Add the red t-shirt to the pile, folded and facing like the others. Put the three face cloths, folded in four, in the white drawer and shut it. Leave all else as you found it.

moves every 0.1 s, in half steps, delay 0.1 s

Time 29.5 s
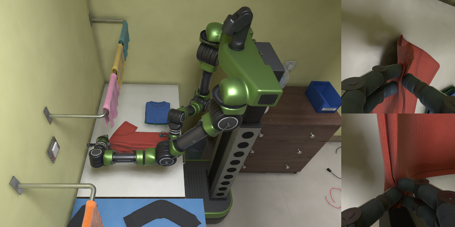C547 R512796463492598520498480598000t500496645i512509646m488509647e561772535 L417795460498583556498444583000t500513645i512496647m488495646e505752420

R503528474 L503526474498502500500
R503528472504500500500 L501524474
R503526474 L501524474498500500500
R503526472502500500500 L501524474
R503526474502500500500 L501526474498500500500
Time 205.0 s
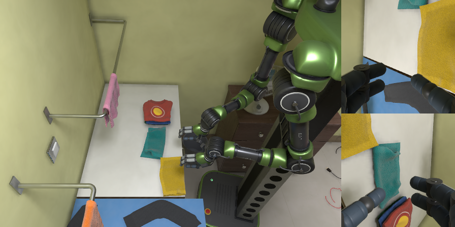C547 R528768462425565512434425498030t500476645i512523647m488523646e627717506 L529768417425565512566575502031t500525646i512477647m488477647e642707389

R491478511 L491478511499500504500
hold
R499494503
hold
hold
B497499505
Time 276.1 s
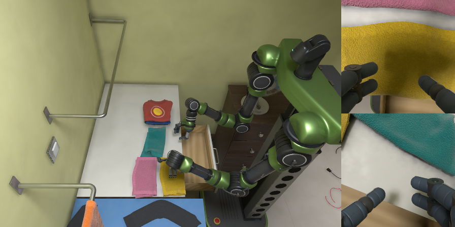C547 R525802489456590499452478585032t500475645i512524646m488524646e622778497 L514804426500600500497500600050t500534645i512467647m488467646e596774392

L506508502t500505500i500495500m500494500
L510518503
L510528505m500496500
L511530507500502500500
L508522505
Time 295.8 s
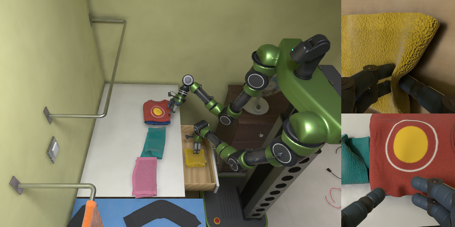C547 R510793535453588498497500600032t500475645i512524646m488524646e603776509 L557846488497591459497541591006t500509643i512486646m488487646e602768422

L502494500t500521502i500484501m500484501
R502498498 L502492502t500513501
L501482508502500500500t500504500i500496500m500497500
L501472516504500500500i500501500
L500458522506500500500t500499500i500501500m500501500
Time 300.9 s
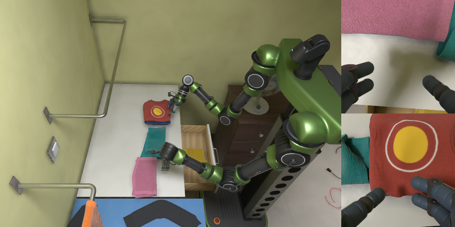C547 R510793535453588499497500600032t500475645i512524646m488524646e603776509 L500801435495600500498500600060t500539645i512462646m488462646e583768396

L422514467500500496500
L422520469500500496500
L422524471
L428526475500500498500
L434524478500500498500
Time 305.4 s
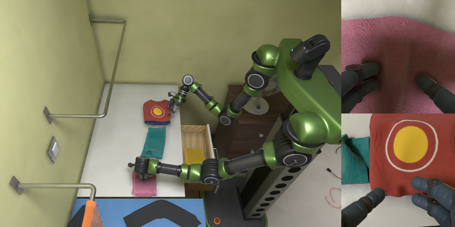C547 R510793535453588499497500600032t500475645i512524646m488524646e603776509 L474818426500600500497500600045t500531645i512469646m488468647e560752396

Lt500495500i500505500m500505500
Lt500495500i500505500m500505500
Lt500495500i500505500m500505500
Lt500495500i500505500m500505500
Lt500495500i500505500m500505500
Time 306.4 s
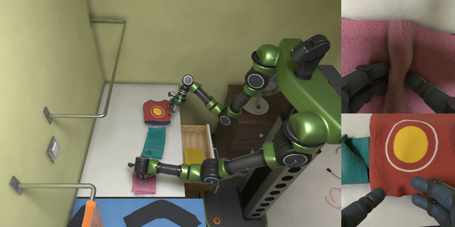C547 R510793535453588499497500600032t500475645i512524646m488524646e603776509 L474818426500600500497500600021t500518646i512480647m488479647e560752396

Lt500494500i500505500m500505500
Lt500494500i500505500m500506500
Lt500494500i500505500m500506500
Lt500493500i500506500m500506500
Lt500499499i500506499m500507499
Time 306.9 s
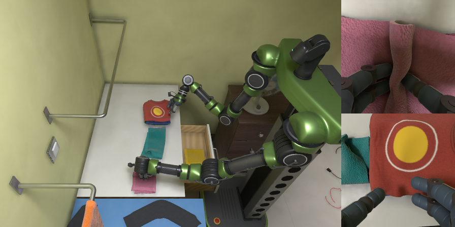C547 R510793535453588499497500600032t500475645i512524646m488524646e603776509 L474818426500600500497500600010t500512646i512484647m488484647e560752396

L504504498i500507499m500503499
Lt500489495i500507497m500508497
Lt500476489i500516493m500517493
L504504500t500466480i500524488m500525488
Lt500466478i500526487m500526487
Lm500526487
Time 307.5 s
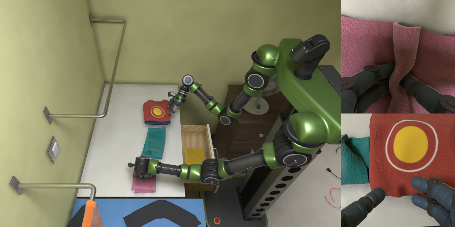C547 R510793535453588499497500600032t500475645i512524646m488524646e603776509 L474818426500600500497500600004t500509645i512488646m488488646e560752396

hold
L504504498
hold
hold
hold
hold
L504506500
hold
L504504500
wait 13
L502496498
L504494498
L504486498500502500500
L504476498500502502500
L502466500
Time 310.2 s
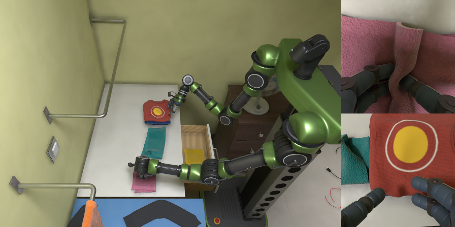C547 R510793535453588498497500600032t500475645i512524646m488524646e603776509 L474817426500600500497500600003t500508645i512488646m488488646e560753396

L502458500500500504500
L502456500
L502456498500500504500
L502456498500500504500
L504454498500500506500
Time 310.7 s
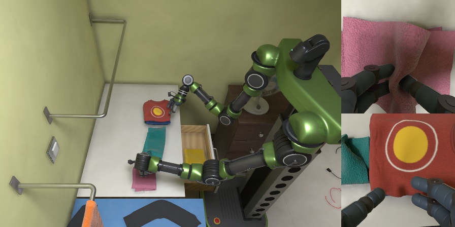C547 R510793535453588499497500600032t500475645i512524646m488524646e603776509 L474809426498600500498500600003t500508645i512488646m488488646e562754396

L504454498498500506500
L506454500499500508500
L506454500501500508500
L508456499501500508500
L508456497501500508500
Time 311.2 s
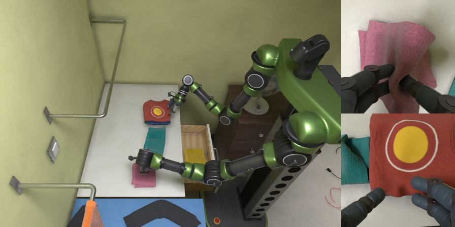C547 R510793535453588498497500600032t500475645i512524646m488524646e603776509 L475800426493600500498500600003t500508645i512488646m488488646e564756395

L510456497501500508500
L510454499501500510500
L512456499501500508500
L512458499501500508500
L510462497499500508500
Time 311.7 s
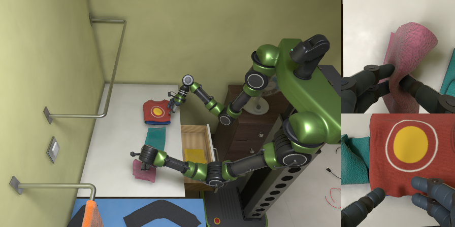C547 R510793535453588498497500600032t500475645i512524646m488524646e603776509 L476791426487599500498500600003t500508645i512488646m488488646e567758395

L508470497
L506478500500500504500
L504486500
hold
hold
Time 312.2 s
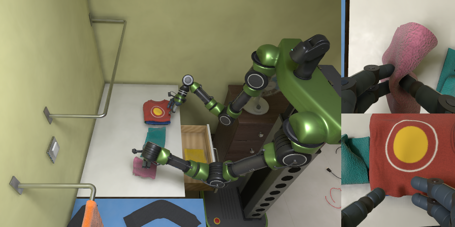C547 R510793535453588498497500600032t500475645i512524646m488524646e603776509 L477787426483599500498500600003t500508645i512488646m488488646e568759395

hold
hold
hold
hold
hold
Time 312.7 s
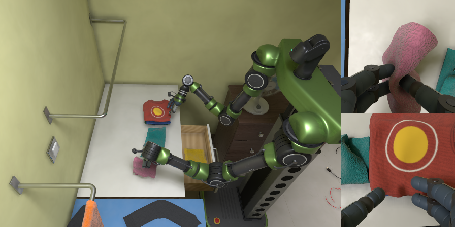C547 R510793535453588499497500600032t500475645i512524646m488524646e603776509 L477786426483599500498500600003t500508645i512488646m488488646e568759395

hold
hold
hold
hold
hold
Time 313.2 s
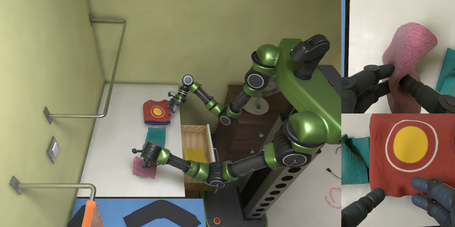C547 R510793535453588499497500600032t500475645i512524646m488524646e603776509 L477786426484599500498500600003t500508645i512488646m488488646e568759395

hold
hold
hold
hold
hold
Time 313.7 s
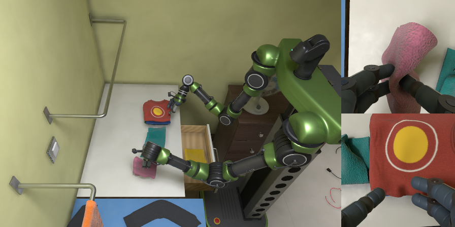C547 R510793535453588499497500600032t500475645i512524646m488524646e603776509 L477786426484599500498500600003t500508645i512488646m488488646e568759395

hold
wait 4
L512498495500500502500
L520496493
L535496490500500504500
L545494487
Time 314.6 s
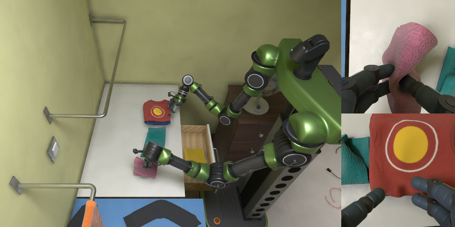C547 R510793535453588498497500600032t500475645i512524646m488524646e603776509 L479786426483599500498500600003t500508645i512488646m488488646e569760395

L557492486500502504500
L565492484500502504500
L571492483500500504500
L573494481498500504500
L575494481498500506500
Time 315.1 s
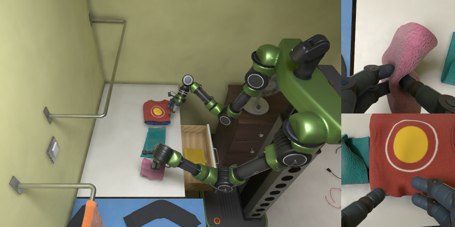C547 R510793535453588498497500600032t500475645i512524646m488524646e603776509 L490785423480598500498500600003t500508645i512488646m488488646e578766393

L575496481
L575496481500500504500
L573498483500500504500
L573498483500500504500
L575498483
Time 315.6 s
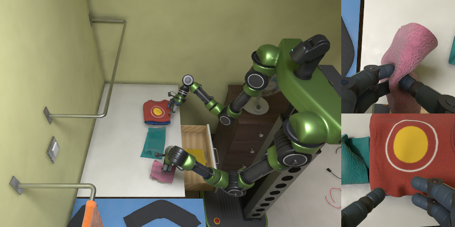C547 R510793535453588498497500600032t500475645i512524646m488524646e603776509 L506784419476597499498500600003t500508645i512488646m488488646e594773391

L577500481
L579500481
L581500480
L583500482
L585502482
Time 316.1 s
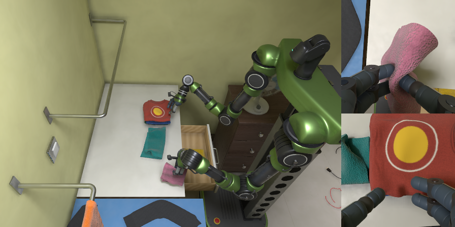C547 R510793535453588498497500600032t500475645i512524646m488524646e603776509 L520784416475597499498500600003t500508645i512488646m488488646e605776389

L585502482
L583504482
L581504482
L577504483
L573504483
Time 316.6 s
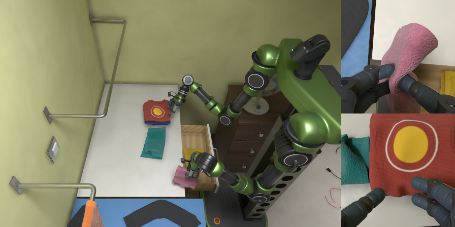C547 R510793535453588498497500600032t500475645i512524646m488524646e603776509 L537785413475597499498500600003t500508645i512488646m488488646e621778387

L567506485
L561506486
L553508488
L547512489500500498500
L541524489500500494500
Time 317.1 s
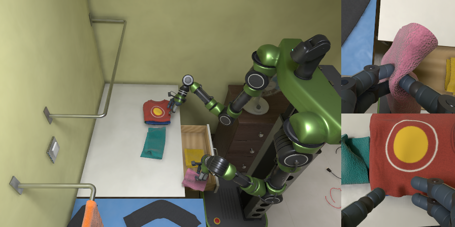C547 R510793535453588499497500600032t500475645i512524646m488524646e603776509 L550787410476597499498500600003t500508645i512488646m488488646e638777385

L537540491501500492500
L534556492501500490500
L532570492501500490500
L526578492499500488500
L520580495499500490500
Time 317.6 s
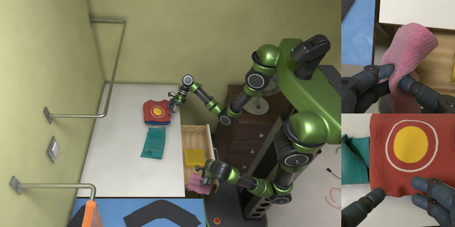C547 R510793535453588499497500600032t500475645i512524646m488524646e603776509 L557798408482598500498500600003t500508645i512488646m488488646e647775385

L512582499499500490500
L508580503
L507578510502500494500
L505572516500500494500
L504558524
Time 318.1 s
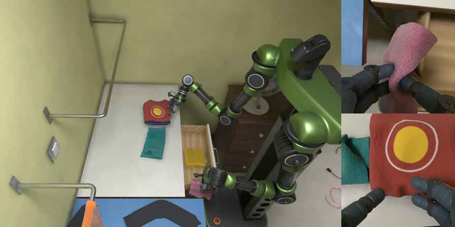C547 R510793535453588499497500600032t500475645i512524646m488524646e603776509 L559815409488599499498500600003t500508645i512488646m488488646e650774384

L500542534496500496500
L499526548494500496500
L500516564492500497500
L501512574490500495500
L500510580490500495500
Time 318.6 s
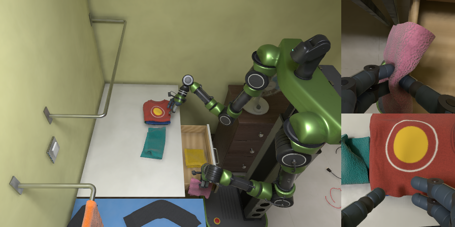C547 R510793535453588499497500600032t500475645i512524646m488524646e603776509 L558821419491599494498506600003t500508645i512488646m488488646e646775380

L499516578488500495500
L499522572484500497500
L502528562484500497500
L502528554484500499500
L503526542488500499500
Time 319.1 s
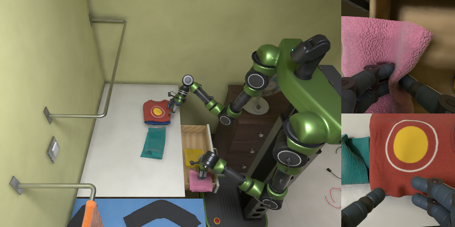C547 R510793535453588499497500600032t500475645i512524646m488524646e603776509 L558825433494598483498517599003t500508645i512488647m488488646e635777380

L502520530490500499500
L501512518
hold
L502502502
hold
